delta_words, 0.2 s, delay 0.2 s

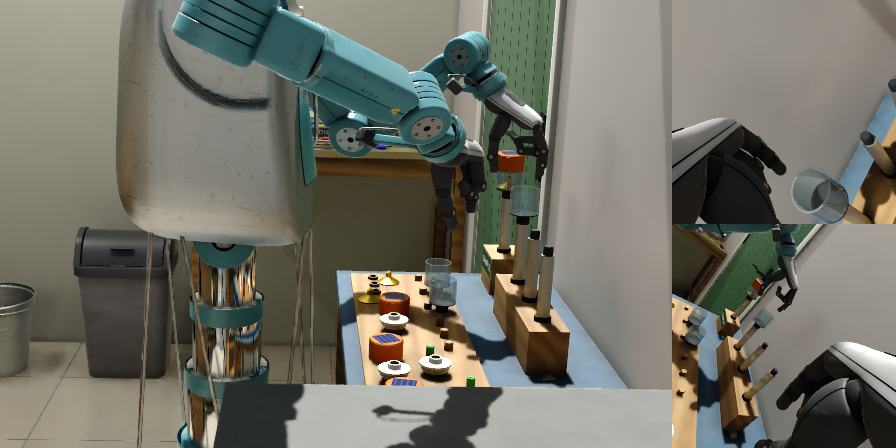R 183 341 1367, 15 97 21, 57 -26 78, 21, tips 15 22 124, 15 72 126, 6 43 74. L 333 359 1776, 1 100 -1, -94 1 34, 43, tips 15 -7 124, 15 -86 125, 6 -43 74. Base. Camera 1404, 1 26 97, 100 -3 0

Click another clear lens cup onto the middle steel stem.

R right 0 close 1t500500500i500500500m500500500 L left 59 down 30 away 61 ccw 3 open 1t499500500i500500500m500500500
